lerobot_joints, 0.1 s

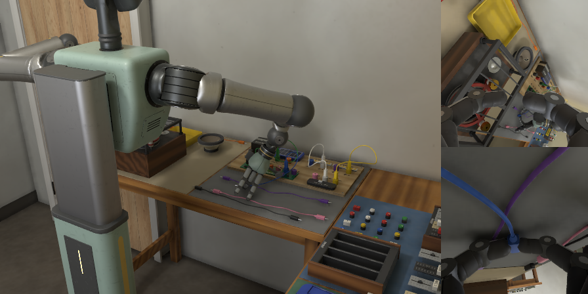R joints 67 46 -93 83 -68 20 -80, 445 -204 -1, -32 44 -84, -89 -45 10, 6, tips 0 -13 129, 23 100 132, 0 11 130, -23 88 140. L joints 120 101 -111 130 -54 7 -103, 481 344 288, 57 -44 -69, 46 -53 71, 15, tips 0 18 129, 23 -102 129, 0 -15 130, -23 -103 129. Torso joints 778. Base. Camera -916 -975 849, 77 49 -40, 53 -85 -3
{"right_j1.pos": 67.0, "right_j2.pos": 46.4, "right_j3.pos": -93.3, "right_j4.pos": 83.3, "right_j5.pos": -68.4, "right_j6.pos": 19.9, "right_j7.pos": -80.3, "right_grip.pos": 5, "right_thumb_x.pos": 0.0, "right_thumb_y.pos": -13.0, "right_thumb_z.pos": 128.6, "right_index_x.pos": 23.0, "right_index_y.pos": 99.6, "right_index_z.pos": 131.8, "right_middle_x.pos": 0.0, "right_middle_y.pos": 10.8, "right_middle_z.pos": 130.3, "right_ring_x.pos": -23.0, "right_ring_y.pos": 87.5, "right_ring_z.pos": 140.2, "left_j1.pos": 119.5, "left_j2.pos": 101.5, "left_j3.pos": -110.7, "left_j4.pos": 129.8, "left_j5.pos": -54.2, "left_j6.pos": 6.9, "left_j7.pos": -102.8, "left_grip.pos": 12, "left_thumb_x.pos": 0.0, "left_thumb_y.pos": 17.7, "left_thumb_z.pos": 128.9, "left_index_x.pos": 23.0, "left_index_y.pos": -102.4, "left_index_z.pos": 129.2, "left_middle_x.pos": 0.0, "left_middle_y.pos": -15.3, "left_middle_z.pos": 130.0, "left_ring_x.pos": -23.0, "left_ring_y.pos": -102.7, "left_ring_z.pos": 128.7, "t1.pos": 778.1, "forward.pos": 0.0, "left.pos": 0.0, "turn_left.pos": 0.0}

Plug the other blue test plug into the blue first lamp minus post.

{"right_j1.pos": 68.5, "right_j2.pos": 48.2, "right_j3.pos": -91.9, "right_j4.pos": 86.8, "right_j5.pos": -69.9, "right_j6.pos": 20.1, "right_j7.pos": -78.3, "right_grip.pos": 0, "right_thumb_x.pos": 0.0, "right_thumb_y.pos": 1.9, "right_thumb_z.pos": 118.5, "right_index_x.pos": 23.0, "right_index_y.pos": 93.6, "right_index_z.pos": 136.8, "right_middle_x.pos": 0.0, "right_middle_y.pos": -11.7, "right_middle_z.pos": 114.1, "right_ring_x.pos": -23.0, "right_ring_y.pos": 80.5, "right_ring_z.pos": 144.2, "left_j1.pos": 119.6, "left_j2.pos": 101.6, "left_j3.pos": -110.6, "left_j4.pos": 129.8, "left_j5.pos": -54.2, "left_j6.pos": 6.9, "left_j7.pos": -102.9, "left_grip.pos": 12, "left_thumb_x.pos": 0.0, "left_thumb_y.pos": 17.7, "left_thumb_z.pos": 128.9, "left_index_x.pos": 23.0, "left_index_y.pos": -102.4, "left_index_z.pos": 129.1, "left_middle_x.pos": 0.0, "left_middle_y.pos": -15.0, "left_middle_z.pos": 129.7, "left_ring_x.pos": -23.0, "left_ring_y.pos": -103.6, "left_ring_z.pos": 128.0, "t1.pos": 778.1, "forward.pos": -0.1, "left.pos": 0.1, "turn_left.pos": 0.0}
